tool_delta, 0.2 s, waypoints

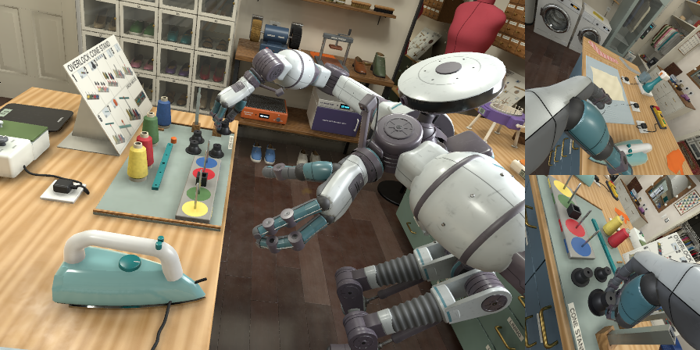R -45 550 1234, -23 96 18, -76 -5 -65, 7, tips 20 41 152, 34 78 155, 8 60 151. L 74 359 521, -89 43 14, 4 -22 97, 119, tips 21 14 152, 30 -130 154, 6 -130 154. Base. Camera 1523, 9 51 85, 98 -18 0

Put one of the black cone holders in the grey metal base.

R520538469500500500493t505513496i497485496m500500500 L500499501500500500500 B500500500
